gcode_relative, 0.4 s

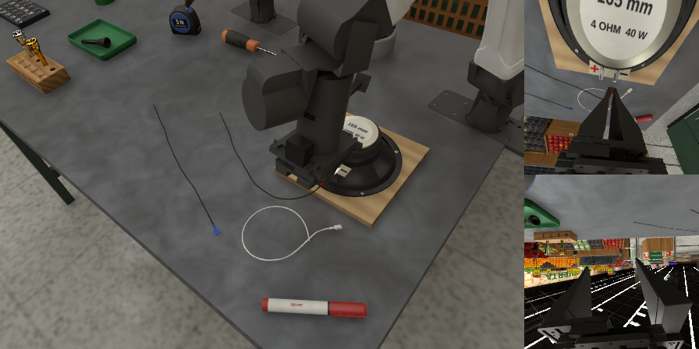R 285 -313 144, 85 9 -52, -19 97 -14, 75. L 388 207 61, 18 1 -98, -11 99 -1, 7. Camera 675 442 515, -37 -52 -77, -73 67 -10

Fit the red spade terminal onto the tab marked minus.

T2 G91 G1 X-4.2 Y-0.3 Z-2.5 A-0.2 B0.9 C-0.1 S0.0
